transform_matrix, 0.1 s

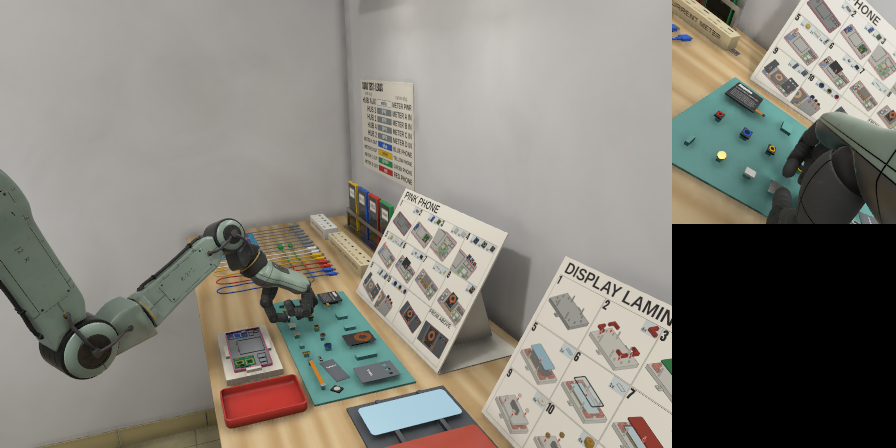R 474 409 25, 3 1 -100, 97 24 3, 6, tips 22 39 129, 24 74 131, 8 52 90, -13 48 80. Camera 619 -724 603, -3 96 -29, 100 1 -5
matrix: -0.241 0.970 0.027 0.474 0.971 0.241 0.006 0.409 -0.001 0.027 -1.000 0.025; gripper: 0.006; thumb: 0.022 0.039 0.129; index: 0.024 0.074 0.131; middle: 0.008 0.052 0.090; ring: -0.013 0.048 0.080

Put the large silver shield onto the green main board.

matrix: -0.241 0.970 0.026 0.474 0.971 0.241 0.006 0.408 -0.001 0.026 -1.000 0.015; middle: 0.008 0.052 0.089
